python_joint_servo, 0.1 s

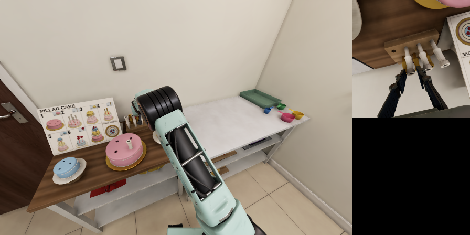R joints -39 48 -11 75 -3 12 14, 725 406 143, 67 29 -68, -40 92 0, 34. Torso joints 279. Base. Camera 7 135 650, 80 0 -60, 0 -100 0
arm.servo_j([-0.680, 0.836, -0.187, 1.305, -0.051, 0.202, 0.251])
arm.gripper.move(0.034)
torso.move(0.279)
base.move(0.000, 0.000, 0.000)

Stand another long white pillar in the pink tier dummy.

arm.gripper.move(0.012)
